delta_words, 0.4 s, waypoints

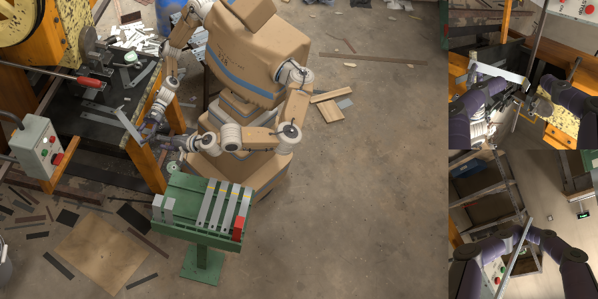R -270 1571 1094, -37 18 -91, 83 -39 -41, 0, tips 0 -7 145, 0 6 146. L -169 1348 929, -81 49 32, -54 -83 -12, 35, tips 0 26 146, 0 -26 146. Base. Camera 1655, 4 83 56, 100 -5 0

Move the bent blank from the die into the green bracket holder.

R right 65 up 33 near 106 tipaway 3 ccw 25 tipleft 10t500528481i500461470 L right 4 up 19 near 29 tipnear 4 cw 5 tipleft 7 open 1t500500501i500500500
